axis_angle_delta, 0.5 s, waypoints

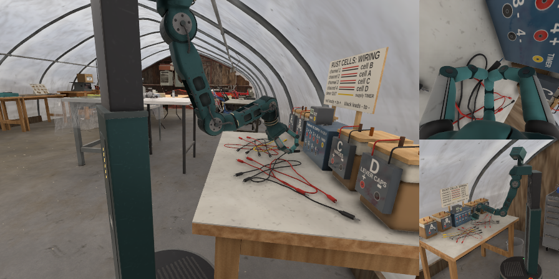R 554 -151 51, 35 -60 -72, -27 -80 54, 1, tips 0 -11 137, 6 4 134, -7 4 138. Base. Camera -233 -694 327, 52 81 -25, 84 -53 2

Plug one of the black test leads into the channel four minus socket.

position: 3.6 -1.5 -0.9; rotation: 0.57 -0.09 0.82 0.4; gripper: 0.0; thumb: 0.0 0.8 -0.5; index: -0.5 -0.3 -0.3; middle: 1.1 -0.6 -0.8
base: 0.0 0.0 0.0
